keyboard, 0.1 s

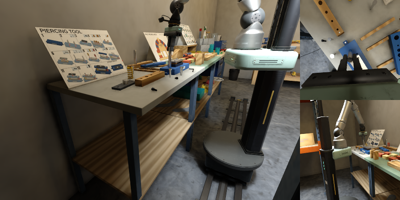R 120 54 940, -15 98 -9, -51 0 86, 17. Base. Camera 1020, -1 38 93, 100 3 0

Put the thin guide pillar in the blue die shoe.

> f8 x17
